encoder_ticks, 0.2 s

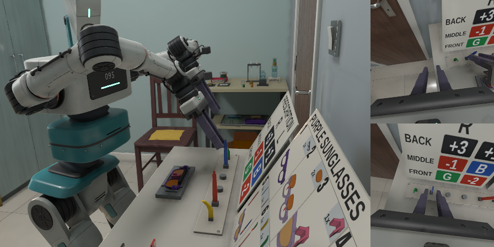R joints 114 8 -110 102 -103 67 90, 505 38 90, 52 8 -85, 16 -99 0, 26. L joints 105 55 -86 133 -102 94 86, 438 214 152, 49 7 -87, 16 -99 1, 27. Torso joints 313. Base. Camera 784 -831 438, -39 87 -29, 92 39 -6
3340,2139,798,3211,877,2810,3072,26,3240,2673,1074,3562,883,3120,3024,27,313,0,0,2048

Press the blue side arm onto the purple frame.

3321,2133,785,3196,855,2797,3074,26,3239,2674,1074,3561,882,3119,3023,27,313,0,0,2048
